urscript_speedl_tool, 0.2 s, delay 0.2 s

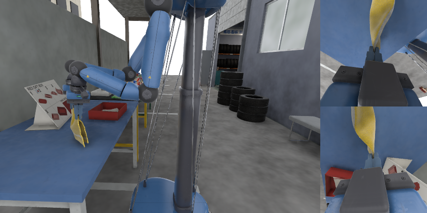R -489 266 937, -6 100 -6, -85 -8 -53, 5. L -386 268 778, -13 99 5, 86 9 50, 5. Base. Camera 1232, 1 26 97, 100 -3 0

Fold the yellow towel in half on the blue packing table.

speedl(in_tool([0.026, 0.103, -0.001, -0.02, 0.06, -0.39]), a=5) # right
rq_move(255) # right
speedl(in_tool([-0.038, -0.020, -0.015, 0.06, -0.01, -0.41]), a=5) # left
rq_move(255) # left
set_base([0.000, 0.000, 0.00])
